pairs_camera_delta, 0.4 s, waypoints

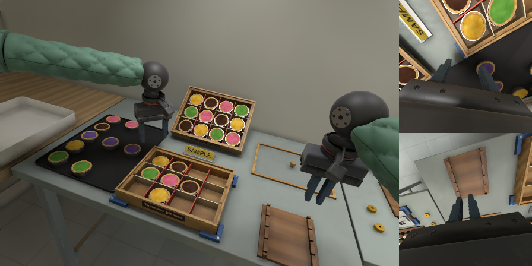R 261 144 522, -11 84 53, -94 -26 22, 14. L -155 11 776, -11 84 54, -89 16 -42, 64. Camera 513, 11 -84 -53

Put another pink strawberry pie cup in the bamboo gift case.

R: position x=+0 y=+0 z=+0 | L: position x=-96 y=-67 z=+103 rotation rx=+0.1 ry=-0.1 rz=+0.0
